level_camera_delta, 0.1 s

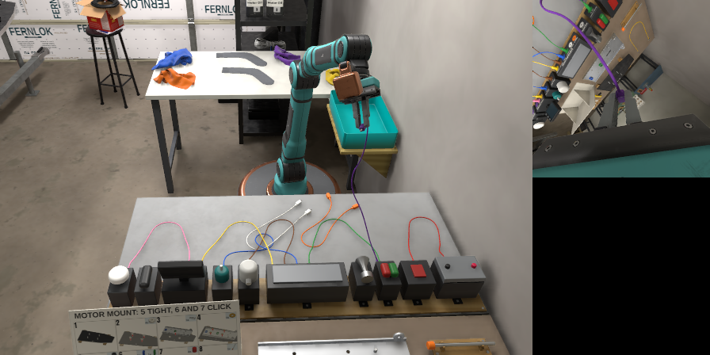R 284 666 1029, 8 66 -74, 81 -48 -34, 13. Camera 1209, 1 65 76, 100 -1 0

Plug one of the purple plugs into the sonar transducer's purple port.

R501477499499499497487
